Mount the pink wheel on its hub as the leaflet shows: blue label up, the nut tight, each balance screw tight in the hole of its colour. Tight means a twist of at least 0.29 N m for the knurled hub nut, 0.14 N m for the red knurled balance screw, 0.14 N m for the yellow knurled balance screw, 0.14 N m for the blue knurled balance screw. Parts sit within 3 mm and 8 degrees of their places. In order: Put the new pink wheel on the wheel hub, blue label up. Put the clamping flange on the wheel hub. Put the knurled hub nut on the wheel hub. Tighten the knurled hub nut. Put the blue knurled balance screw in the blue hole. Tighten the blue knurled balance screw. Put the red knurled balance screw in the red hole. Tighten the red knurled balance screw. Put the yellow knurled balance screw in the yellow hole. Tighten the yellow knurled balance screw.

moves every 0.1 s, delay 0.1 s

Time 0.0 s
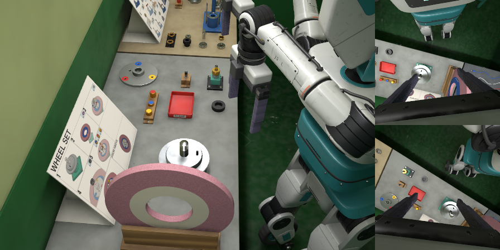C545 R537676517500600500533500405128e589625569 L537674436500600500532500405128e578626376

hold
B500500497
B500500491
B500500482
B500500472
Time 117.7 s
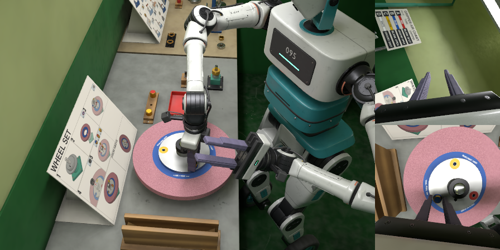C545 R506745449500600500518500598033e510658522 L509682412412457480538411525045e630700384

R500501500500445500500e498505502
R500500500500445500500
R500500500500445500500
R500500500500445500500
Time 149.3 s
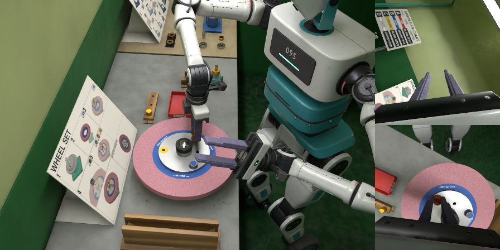C545 R508745480500600500524500403024e498658551 L509682412412457480538411525045e630700384

R499500501500558501500e502492499
R499500501500558501500
R499500501500558501500
R499500502500558501500e503490498
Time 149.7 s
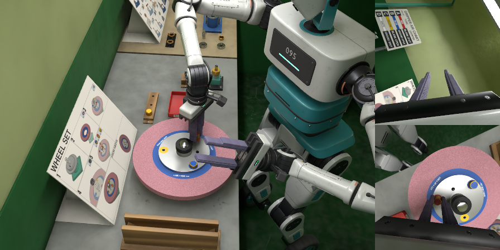C545 R508745479500600500433500426024e499656551 L509682411412457480538411525045e630700384

R500500502500558501500
R500500502500557501500
R500500502500557501500
R500500502500558501500e504489497
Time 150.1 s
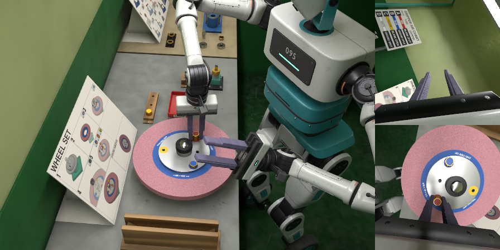C545 R508745479500600500400500492024e500653550 L509682411412457480538411525045e630700384

R501500502500558501500
R501500502500558501500
R501500502500558500500e505488495
R501500502500558500500
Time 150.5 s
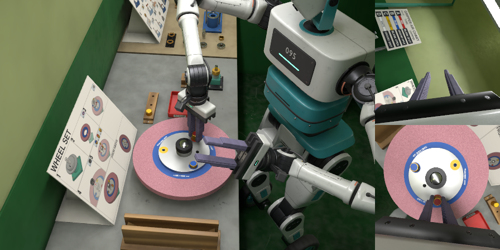C545 R507745479500600500438500579024e501649549 L509682412412457480538411525045e630700384

R502500502500557500500
R502500501500557500500
R502500501500558500500
R502500501500557500500e509485492
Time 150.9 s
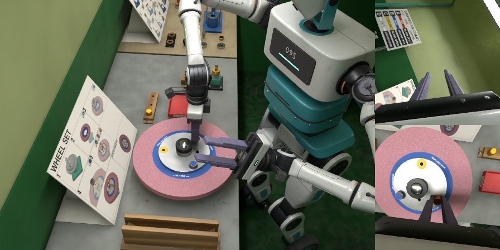C545 R507745480500600500520500598024e504644547 L509682412412457480538411525045e630700384

R502500501500552500500
R502500500500541500510
R501500500500510500500
R501500500500478500500
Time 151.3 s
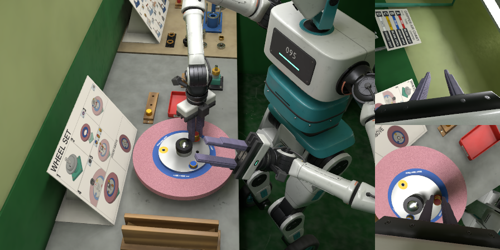C545 R507745480500600500577500564024e507639544 L509682412412457480538411525045e630700384

R501500500500457500500
R502500500500448500500
R500500500500445500500
R500500500500444500500
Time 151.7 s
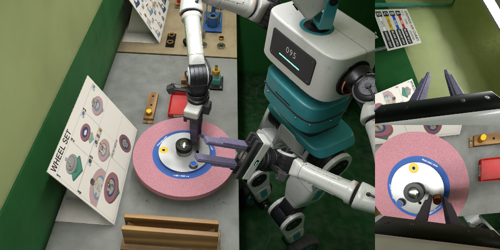C545 R508745480500600500532500595034e504642546 L509682412412457480538411525045e630700384

R499500500500444500500
R500500500500444500500
R500500500500444500500e497508502
R500500500500444500500
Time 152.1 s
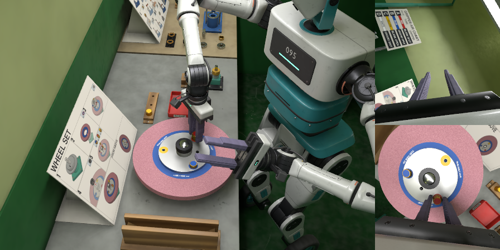C545 R508745480500600500442500581034e502648548 L509682412412457480538411525045e630700384

R500500500500444500500
R500501500500444500500
R500501500500444500500
R500500500500444500500e498506501
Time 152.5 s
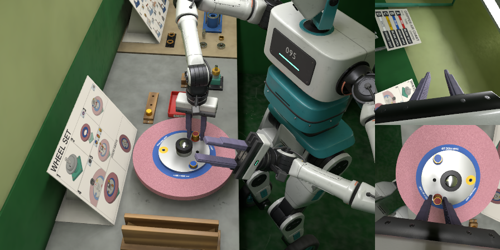C545 R508745480500600500401500510034e500652550 L509682412412457480538411525045e630700384

R500500500501444500500
R500500500500444500500
R500500500500444500500
R500500500500444500500
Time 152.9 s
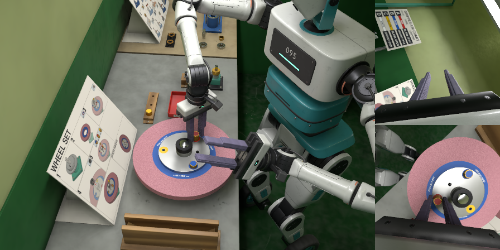C545 R508745480500600500420500440034e499655551 L509682412412457480538411525045e630700384

R500500500501444500500e499504500
R500500500501444500500
R500500500500444500500
R500500500500446500466
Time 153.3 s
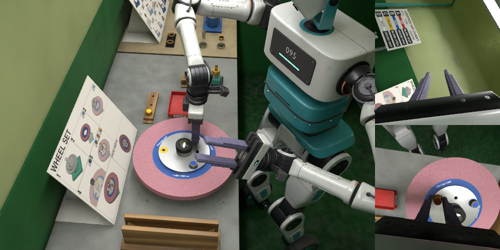C545 R508745480499600500492500400034e498658551 L509682412412457480538411525045e630700384

R500500500500457500500
R501500500501470500500e500501499
R500500500501484500500
hold
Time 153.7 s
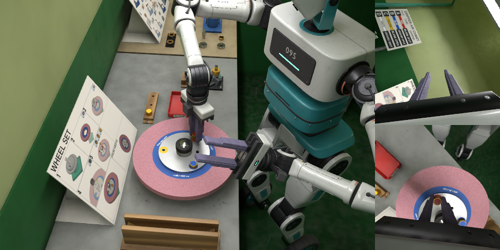C545 R508745480500600500556500417024e498660552 L509682412412457480538411525045e630700384

hold
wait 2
R500500500500518500500
R500500500500537500500
R500500501500549500500e502493498
